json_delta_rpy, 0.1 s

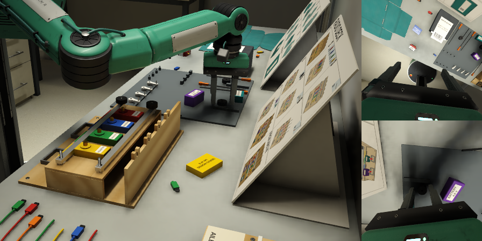R 651 -308 26, 0 -1 -100, -100 3 0, 37. L 563 111 319, 0 0 -100, 0 -100 0, 110. Base. Camera 526 -1298 431, 2 90 -43, 100 0 3

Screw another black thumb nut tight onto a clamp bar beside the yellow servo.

{"right": {"position": {"x": -0.3, "y": -0.1, "z": -0.9}}}
